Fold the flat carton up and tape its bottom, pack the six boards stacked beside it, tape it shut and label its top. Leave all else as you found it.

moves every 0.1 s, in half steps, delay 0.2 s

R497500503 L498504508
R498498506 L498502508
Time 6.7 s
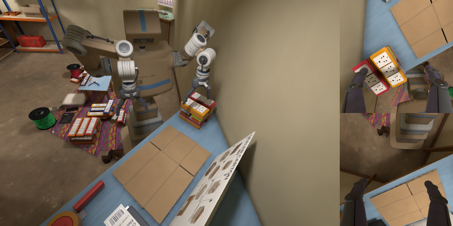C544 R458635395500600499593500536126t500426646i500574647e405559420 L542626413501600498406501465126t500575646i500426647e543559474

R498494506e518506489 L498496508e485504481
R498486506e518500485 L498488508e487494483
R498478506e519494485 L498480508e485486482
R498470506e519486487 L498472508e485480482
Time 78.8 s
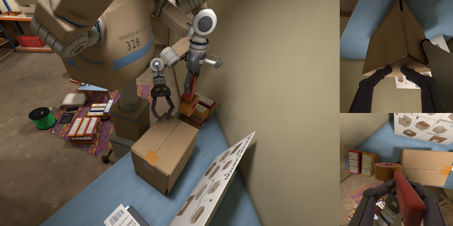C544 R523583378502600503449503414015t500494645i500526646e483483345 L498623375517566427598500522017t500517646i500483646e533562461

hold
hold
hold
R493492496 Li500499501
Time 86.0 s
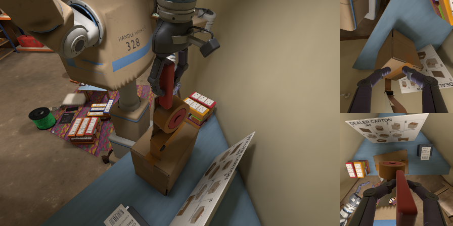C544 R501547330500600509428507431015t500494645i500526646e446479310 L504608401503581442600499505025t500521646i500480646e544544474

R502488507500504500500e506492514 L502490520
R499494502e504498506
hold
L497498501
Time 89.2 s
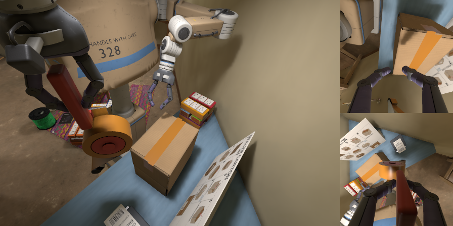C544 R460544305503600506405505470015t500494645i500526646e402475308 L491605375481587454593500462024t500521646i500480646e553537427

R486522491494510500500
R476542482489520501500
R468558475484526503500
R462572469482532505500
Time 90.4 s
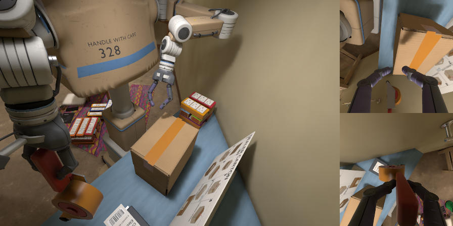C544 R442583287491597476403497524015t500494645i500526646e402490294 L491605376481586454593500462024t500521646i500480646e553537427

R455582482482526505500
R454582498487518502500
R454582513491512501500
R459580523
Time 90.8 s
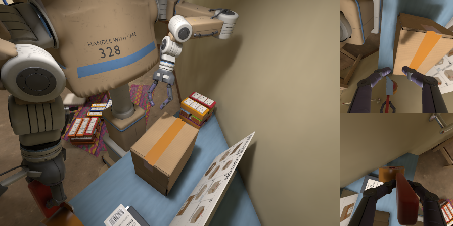C544 R432603280481592466412498547015t500494645i500526646e411501288 L491605376481587454593500462024t500521646i500480646e553537427

R466576529e523576486
R480566531e514580488
R490560530e515576492
R495564528e527568500
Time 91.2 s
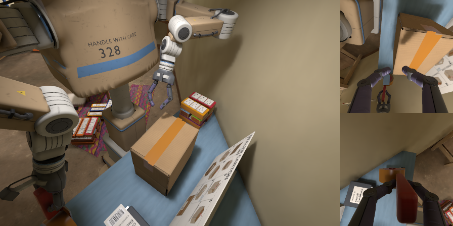C544 R423622283478591464414500552015t500494645i500526646e417517284 L491605376481586454593500462024t500521646i500480646e553537427

R500560527t500526483e524564503
R500560527503500497500e505566504
R502560526506500494500e483564501
R505558523509500490500e461560498
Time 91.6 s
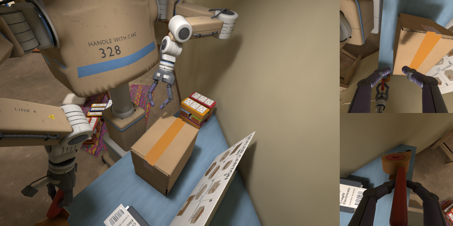C544 R422636289477590464414499552015t500494645i500526646e422533284 L491605376481586453593500462024t500521646i500480646e553537427

R505560523514500488500e439554495
R507560523519498487500e426550495
R510558522519498485500e423544498
R509554518520500483500e430534503
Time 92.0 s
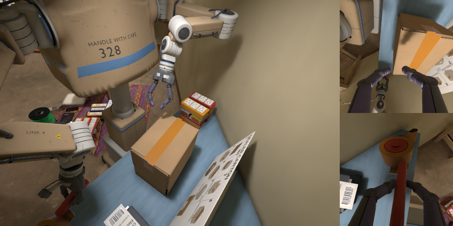C544 R423650294481594471415499552016t500494645i500526646e416547283 L491605376481586453593500462024t500521646i500480646e553537427

R510550516520500483500e446524504
R508544515519500485500
R507534511519500487500
R508526509517498487500
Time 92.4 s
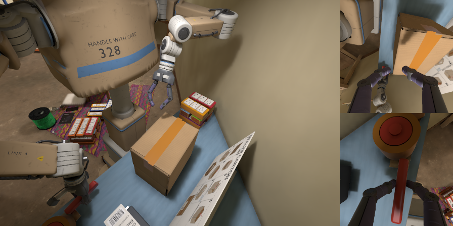C544 R425664299490598485415499552016t500494645i500526646e403555284 L491605376481586454593500462024t500521646i500480646e553537427

R506520506512498487500i500462483
R503514505509500490500
R501508503506500494500
hold
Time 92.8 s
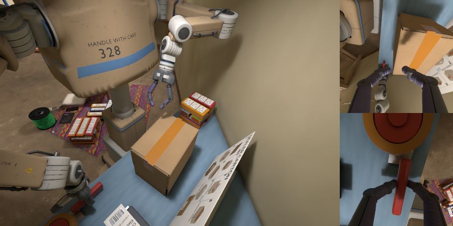C544 R426671301497600497414499551016t500495644i500527646e398557285 L491605376481586454593500462024t500521646i500480646e553537427

hold
Rt500519489i500469489 Lt500506500i500494500
R501496504t500507497i500489498 Lt500518500i500482500
Rt500499500i500501500 Lt500522500i500478500
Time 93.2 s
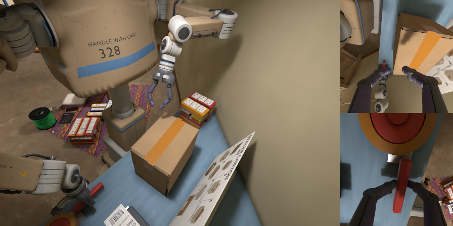C544 R426672301500600500414500552015t500496644i500527646e396558285 L491605376481586454593500462024t500521646i500480646e553537427

R501494504t500497500i500503500 L501498503
R499486504t500495500i500504500 L512498502500504500500
R499476502t500472500i500516499 L527500500500506500500
R501462503t500465501i500523499 L551504497503510499500
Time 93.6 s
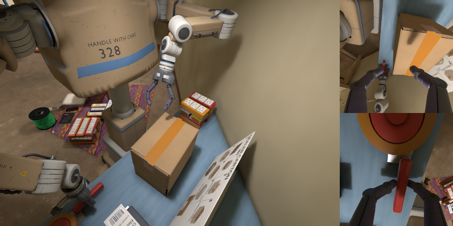C544 R426672301500600500414500552020t500493645i500530647e396558285 L491605375481587454593500462063t500541646i500461647e553537427

R506450502501500498500t500470501i500516500 L570508497503516497500
R517442499502500494500i500505500 L579514502503516497500
R532438498506498489500i500495500 L580524511502514494500
R552440494507498483500i500494500 L574536526501510492500
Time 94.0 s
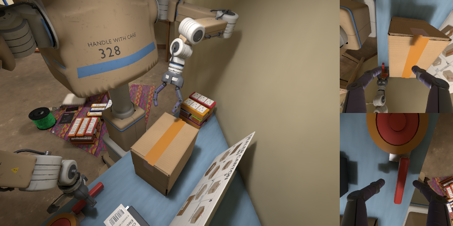C544 R427665301501600500414501552070t500462646i500548647e393553284 L502607375478588457589500455069t500543646i500457646e558539438

R568444490507498477500 L562544535501504490500
R578448491507498471500 L554550540499502489500
R582452495507496464500 L548554541496500486500
R580462505505494459500 L535558534490500478500
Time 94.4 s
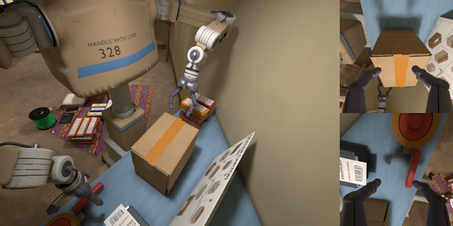C544 R436653299511599504414507551071t500457646i500545647e389547283 L516613378479589460586497448069t500543646i500457646e561543451

R581474515498492453500e484508505 L523562526484500470500e490544543
R577484527492492445500e482522509 L510564516476500463500e481562546
R571492533489492442500 L499562508472500457500
R554496528488494452500 L494546506475498460500
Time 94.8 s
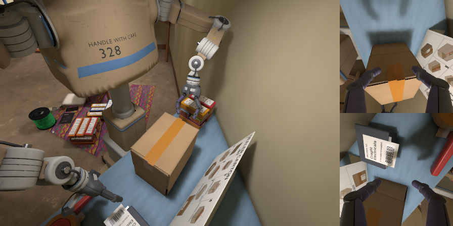C544 R457644299541591508418533547070t500457646i500543647e385546283 L527628386493589454583480448069t500543646i500457646e560551463

R534498519488496465500 L494526504479498468500e447582561
R527500519489498469500 L496520501480498471500e436586555
R526500519487498469500 L498514499478498470500e425588539
R522500517484498470500 L496508499477498465500e416588521
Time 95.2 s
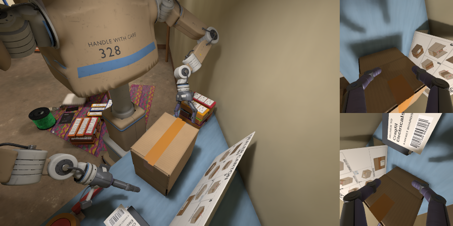C544 R471642305569572505433563539070t500457646i500543647e383554286 L526639386516578440573450454070t500544646i500457646e551569475

R520502517484500470500 L496506499475498460500e414582506
R520502517483500469500 L497506497472498457500
R521500519481500469500 L496504494470498455500
R521500519482502471500 L494500494474498458500
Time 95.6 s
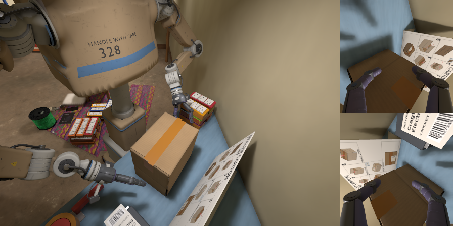C544 R477642308584555499448580531070t500457646i500543647e385563289 L526642386533562429558427463070t500544646i500457646e535586481

R515498513488502479500 L493496496480498471500
R508498509492500487500 L493498496487498481500
hold
R499498502501500498500
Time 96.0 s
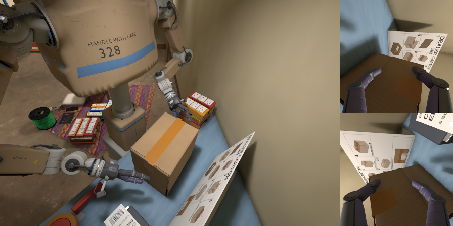C544 R481642311593537494465592520070t500457646i500543647e388575295 L526642385548538421535409478070t500544646i500457646e522595479

hold
hold
hold
hold
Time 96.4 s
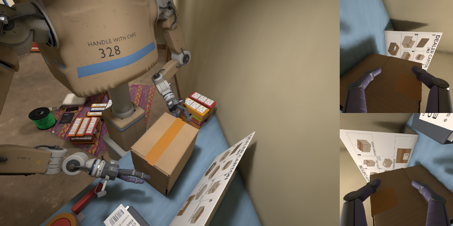C544 R481642311594534493468593519070t500457646i500543647e388576296 L526642384550534420532407480070t500544646i500457646e520597478

R500496500 L500498500
hold
L500496500
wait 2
R501498509498502499500t500497500i500502500 L495500496498500499500t500503500i500497500
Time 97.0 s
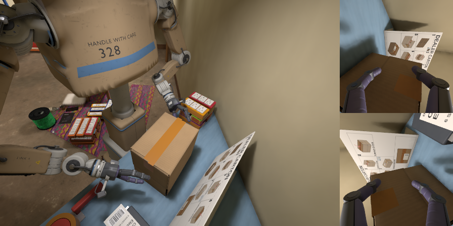C544 R482642311594534493468593519070t500457646i500543647e388576296 L526642384550534420532407480070t500544646i500457646e520597477

R505498516499502497500 L490500491
R511498525497500497500 L485500482497500497500t500502500
R514500530497500497500 L484500478497500495500e471514486
R512500527 L483500480e472512489
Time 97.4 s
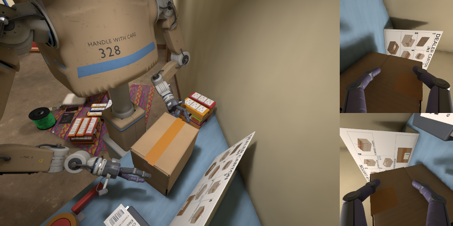C544 R483642313594533492469593519074t500454646i500545647e389577297 L524642382550533420532407481074t500546646i500455646e519597476

R510498522499502497500 L486500485
R506494514502502501500 L492494491499500502500
R503488509506500508500 L496488494504502508500
R501478509512500521500t500501500 L499476496512502521500
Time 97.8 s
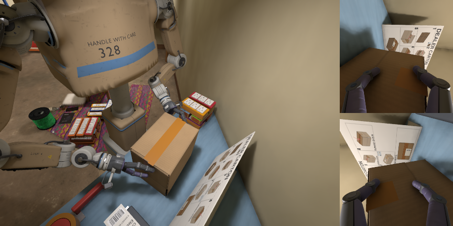C544 R485642317595531491471594518075t500454646i500545647e391581299 L522643377551532420530406482075t500546646i500455646e514600473

R501466509521500532500 L499466496519502533500
R503462511527500540500 L502462494523504541500
R502464513528500543500t500501500e518416449 L501464492525506546500i500502501
R500470513527500540500e533420456 L499468491522506543500i500503501e599434492
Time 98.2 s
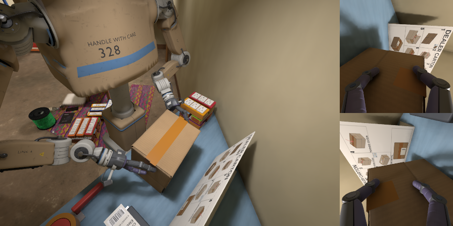C544 R485638318587549494455584529076t500454646i500546647e390573294 L522638377543549424546416471076t500546646i500453646e520597475

R500480513522500530500e533440471 L498478493517506533500t500501500e592430489
R501490515516500522500e532464485 L496486492512504523500e567442488
R501494515515500519500 L495490496510504520500i500504500e548454480
R501494515515500519500 L496492499512504523500t500499500e539464470
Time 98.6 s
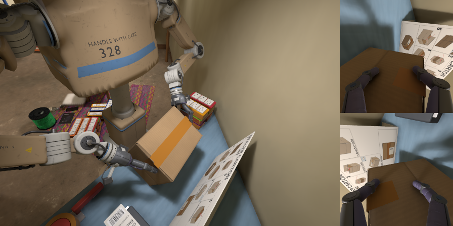C544 R484634318572570502436564543076t500453646i500546646e394558285 L523635376525570433564436457076t500545646i500452647e538586474

R501496515517500520500t500502500 L501496498512502523500t500495500i500509500e531470462
R502498513518500523500 L504500495514502523500t500490499i500514499
R502510513526502536500 L507512492526506538500t500492499
R500528513538504552500 L509528490537506554500t500497500i500511500
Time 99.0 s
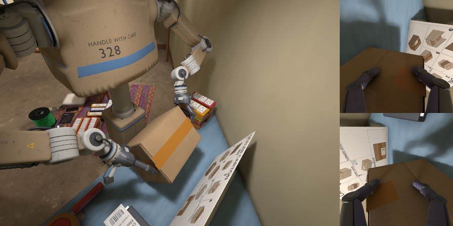C544 R484635319561579508429550550076t500453646i500545647e400552283 L523635376513579440571450450073t500544646i500453647e546577469

R501544511544506560500 L511546493546506561500t500502500i500503500
R501556511544506560500 L509556492544506558500t500504501i500499501e503474400
R499556510539504550500 L502554494539504550500i500497500e492476394
R499550508531502539500 L499548496531502541500t500504500i500496500e480478393
